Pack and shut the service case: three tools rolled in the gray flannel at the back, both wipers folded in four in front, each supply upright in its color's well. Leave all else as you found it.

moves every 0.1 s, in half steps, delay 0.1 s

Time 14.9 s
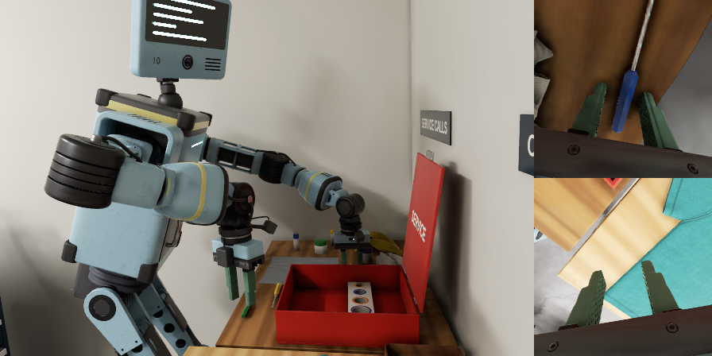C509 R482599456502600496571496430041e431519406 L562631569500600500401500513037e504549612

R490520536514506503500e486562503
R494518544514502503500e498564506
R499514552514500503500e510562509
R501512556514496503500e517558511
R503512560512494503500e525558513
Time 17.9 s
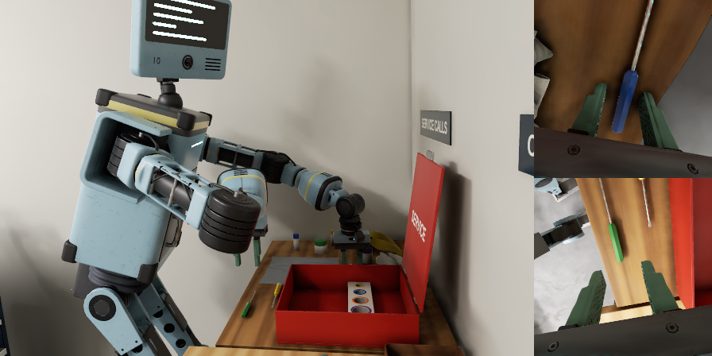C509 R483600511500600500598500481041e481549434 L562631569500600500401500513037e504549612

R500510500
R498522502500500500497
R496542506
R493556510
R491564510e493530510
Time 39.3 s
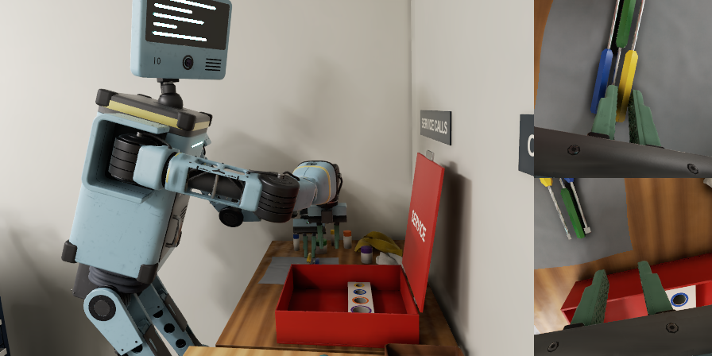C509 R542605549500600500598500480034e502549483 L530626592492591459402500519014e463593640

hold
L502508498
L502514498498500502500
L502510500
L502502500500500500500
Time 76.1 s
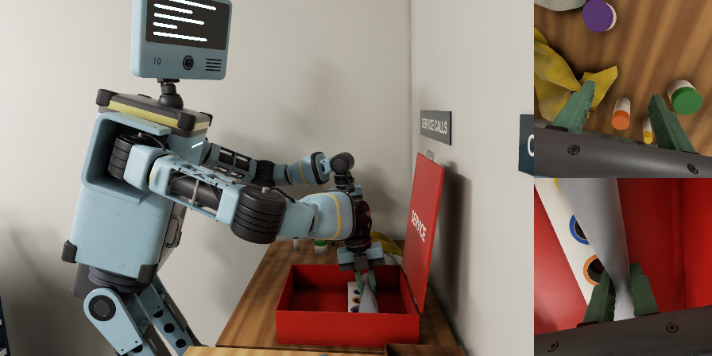C509 R559622500515599497597484481018e493551453 L568603609508600498402509520060e494561642

R524508495500500498500
R530510496498500496500
R530510496498500494500
R528512494498500492500
R522514495498500492500
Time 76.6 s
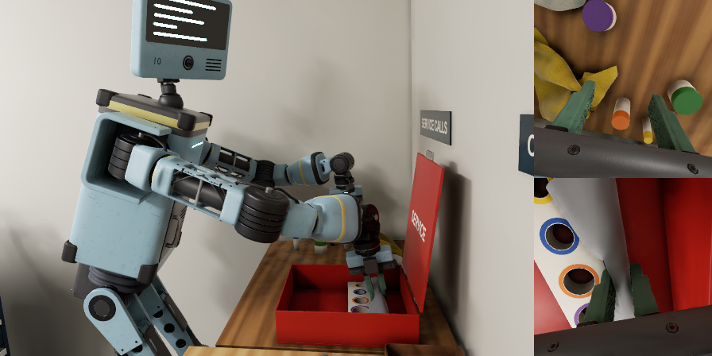C509 R565625498518598496596481481018e495552457 L568603609508600498402509520060e494561642

R516520497499500490500
R516520497497500486500
R516518497497500486500
R514512499499500488500
R510508499499500490500
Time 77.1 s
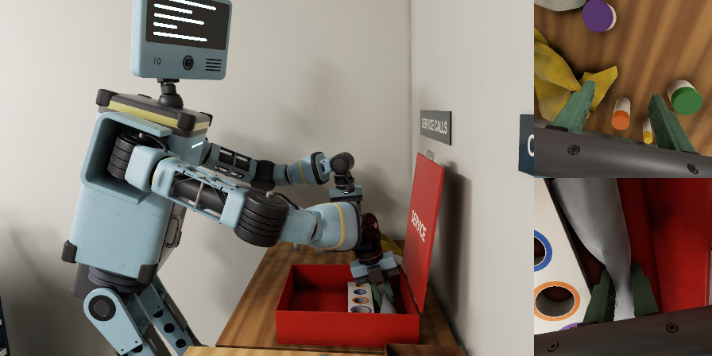C509 R570629497529596494594471481018e494555458 L568603609508600498402509520060e494561642

hold
hold
hold
R502504498500500500508
R502502498500500500514
R502502498
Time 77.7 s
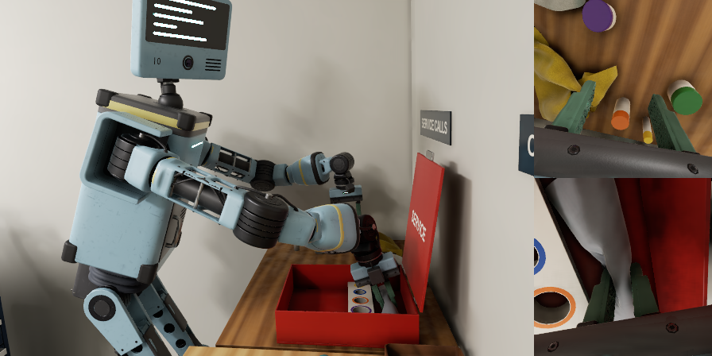C509 R571630497532594493593467482018e494555458 L568603609508600498402509520060e494561642

hold
R502502498
R498506500500500502500
hold
hold
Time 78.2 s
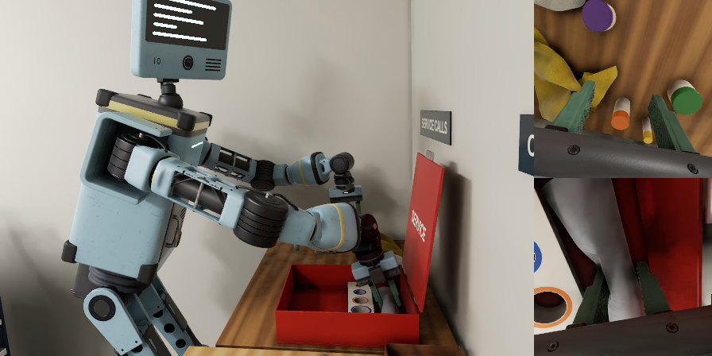C509 R572629497532594494593467482031e494555458 L568603609508600498402509520060e494561642

hold
hold
R498500500500500500503
R496494500500500500504
R492484500
R490470501500500500504
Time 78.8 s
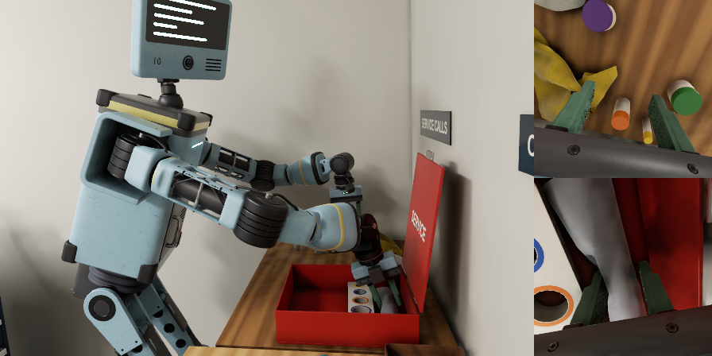C509 R571629497532595494593467482035e494555458 L568603609508600498402508520060e494561642

R488464503
R486460501500500502504
R482454499e499472480
R478448501500500504506e499468476
R476442499500500504500
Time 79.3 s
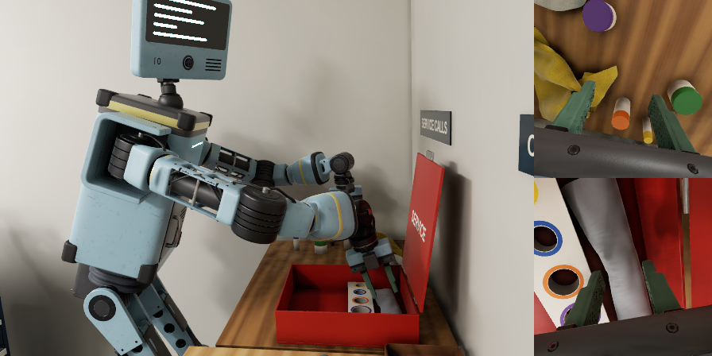C509 R568619497532595494593468482043e493550452 L568603609508600498402508520060e494561642

R472444496502500506508
R469440488502500506500
R463446480502500508509
R460452472501500510500
R460456468501500512504
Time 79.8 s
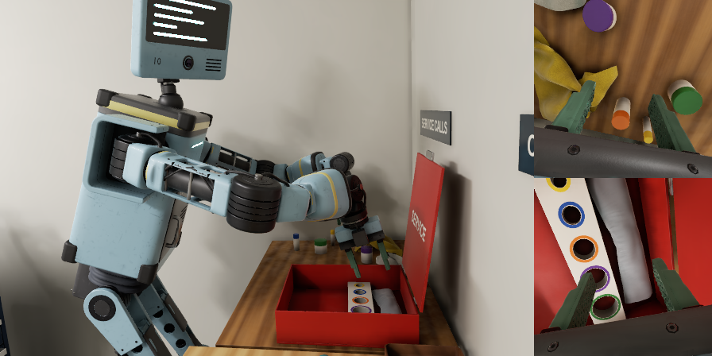C509 R560603495527596495594473481066e491543444 L568603609508600498402509520060e494561642

R465470472501500510500
R479482483
R490492491
R498496498500500502500
hold
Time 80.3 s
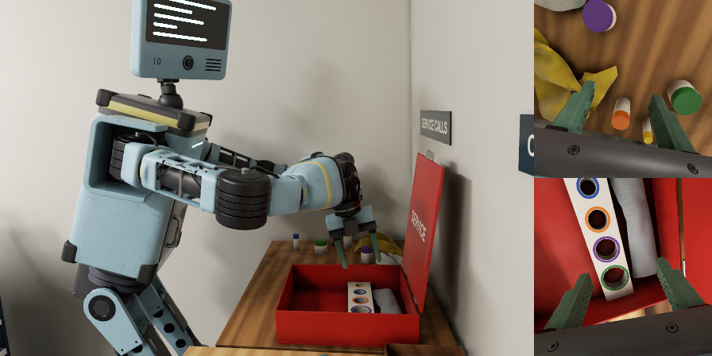C509 R553596489521598496596479481070e487539437 L568603609508600498402509520060e494561642

hold
hold
Le496510492
Le493522480
Le492528471
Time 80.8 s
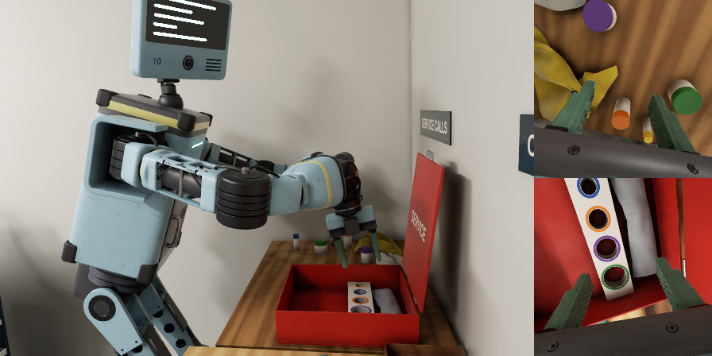C509 R553596489520598496596479481070e487539438 L568603609508600498402509520060e494562641

Le492528467
Le494526466
L502500500e494524466
Le494522466
Le494518468
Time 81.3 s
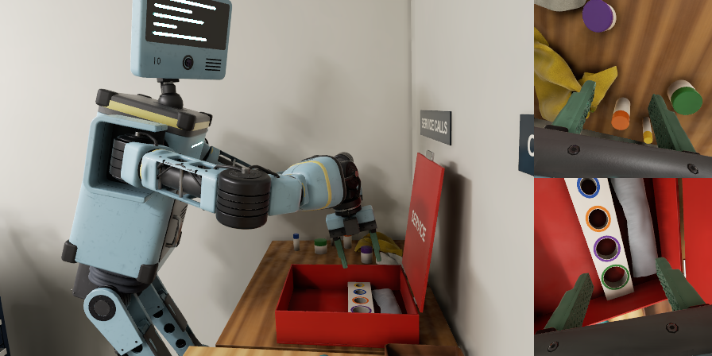C509 R553596489520598496596480481070e487539438 L568603609508600498402508520060e492569632

hold
hold
hold
R496502504 L488504495498500498500
R491500510500502500500 L472508490498498494500
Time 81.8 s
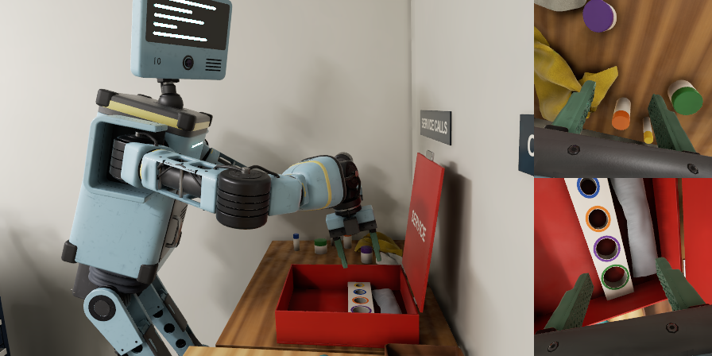C509 R553596489520598496596479481070e487539438 L568603609508600498402509520060e492571628

R485500517502504502500 L449516483496498492500
R481500523502504504500 L431520476495498488500
R476500527502504504500 L419524471493498486500e421572510
R476500531502506504500 L416526469493498486500
R474500531502506504500 L414526469493498486500
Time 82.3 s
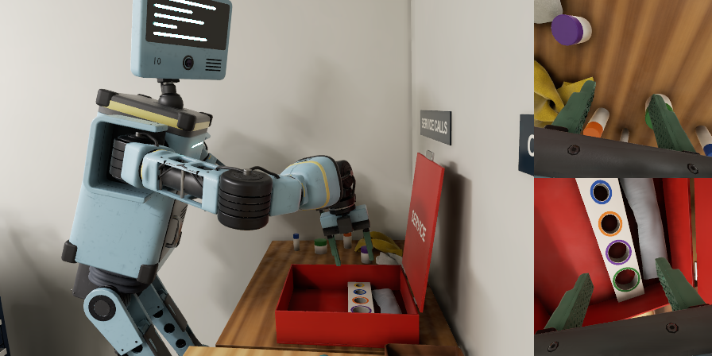C509 R549596494518598496596482478070e488540439 L554607604518598495403519517060e478585632

R474502529502506504500 L414526469495498486500
R474500529502506504500 L414524469495498488500
R472502529502506506497 L414526469495500490500
R466506530502510508500e507502510 L413526473494500492500e410534505
R462510530504514508500e506504508 L411524477494502494500e410528505
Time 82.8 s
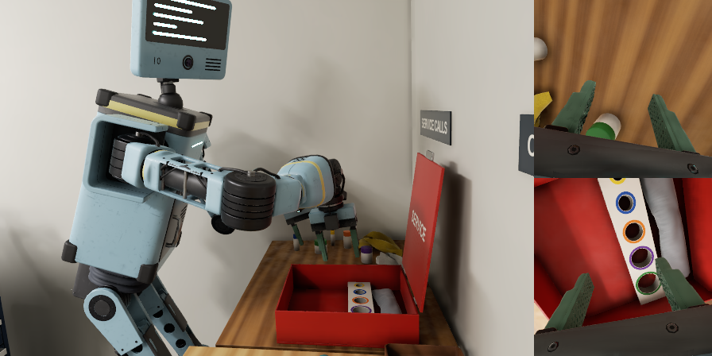C509 R542596502514599497595486472067e489541441 L531614595531595490406532514060e454599634

R458512530504516508500 L409524477e413520507
R456512530504516508495 L409526477498504500500e415512511
R456512530504516508500 L409524477496504500500e415506511
R456514530503516510500 L409524479e413502513
R458514528503516510500 L411526481498502500500e413498515
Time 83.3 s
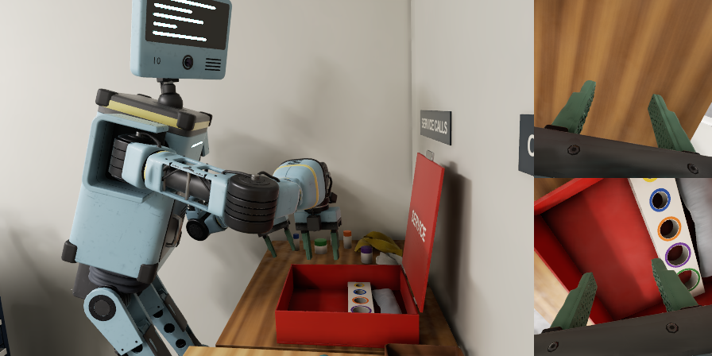C509 R531599510506600498591494459062e490544444 L507621589534593486408536515060e430603636

R465510524502514508500 L413526483496502500500e413490519
R475508517502510506500 L418526491e417484523
R487504509502504502497 L424526502498502500500e420478528
L428528506498502502500
L431528508496500502497
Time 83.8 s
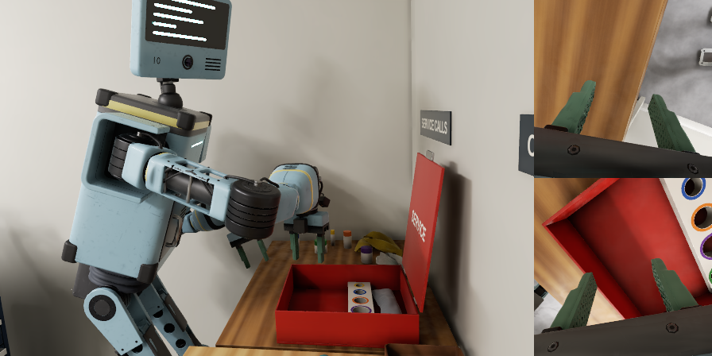C509 R523601516500600500586500449059e491547446 L484628586534593483408536516060e408600642

L439532511
L447538515498500500491
L463544522496500498500
L476548527496500498492
R500500500 L484550529498500496500
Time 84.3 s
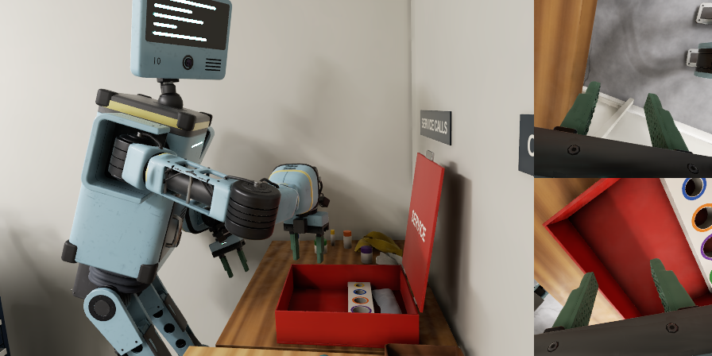C509 R523601516500600500586500449059e491547446 L469637590534592480408537515050e391590651

L488548527498500496500
L491538522e485482513
L495524514498500498500
L498510506
L498504502500500500497
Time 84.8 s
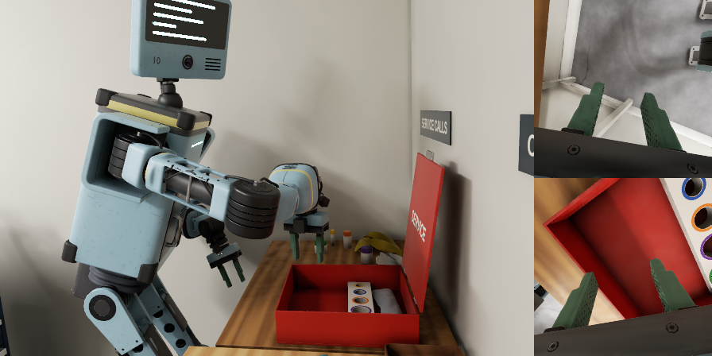C509 R523601516500600500586500449059e491546446 L466648596537591478409540514042e387585656

hold
hold
hold
hold
B502501504
B509505516
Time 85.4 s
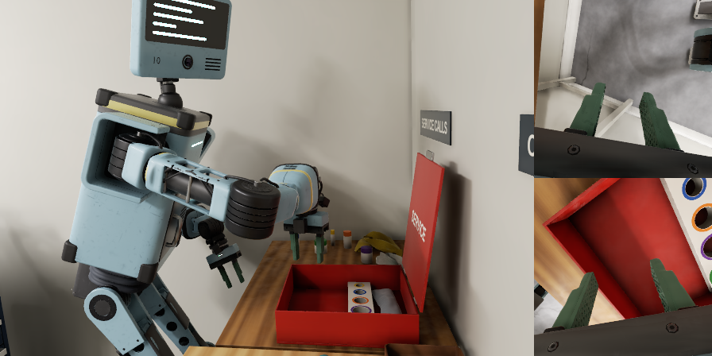C509 R523601516500600500586500449059e491547446 L466648596537591478409540514039e387584657

B520511532
B529516548
B536520560
B539522567
B540523568
